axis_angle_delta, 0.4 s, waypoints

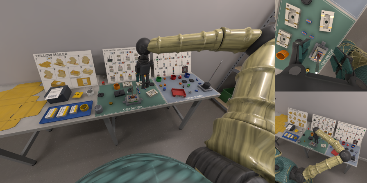R 596 -244 142, -1 1 -100, -100 -5 1, 74. Base. Camera 128 -31 517, 70 -27 -66, -36 -93 0

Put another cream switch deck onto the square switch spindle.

position: 0.5 -9.2 -6.0; rotation: -0.02 -0.05 1.00 9.1
